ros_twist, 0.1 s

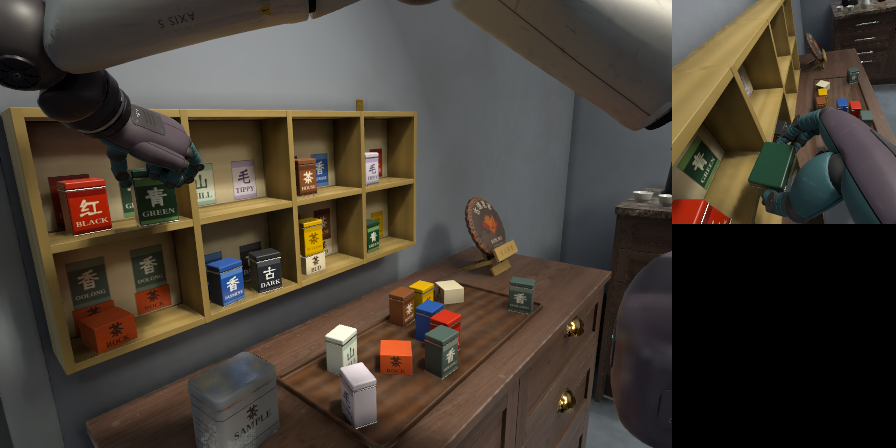R 663 271 1193, 72 -12 -68, -18 -98 0, 47, tips 15 16 124, 24 78 125, 6 78 125, -10 43 56, -22 42 51. Base. Camera 99 472 1241, 70 -68 -22, -70 -71 -4

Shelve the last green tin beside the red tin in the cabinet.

twist: {linear: {x: 0.117, y: -0.014, z: -0.009}, angular: {x: 0.00, y: 0.00, z: 0.00}}
gripper: {position: 0.032}
thumb: {thumb_x: 0.000, thumb_y: 0.000, thumb_z: 0.000}
index: {index_x: 0.000, index_y: 0.000, index_z: 0.000}
middle: {middle_x: 0.000, middle_y: 0.000, middle_z: 0.000}
ring: {ring_x: 0.000, ring_y: 0.000, ring_z: 0.000}
little: {little_x: 0.000, little_y: 0.000, little_z: 0.000}
cmd_vel: {linear: {x: 0.000, y: 0.000}, angular: {z: 0.00}}
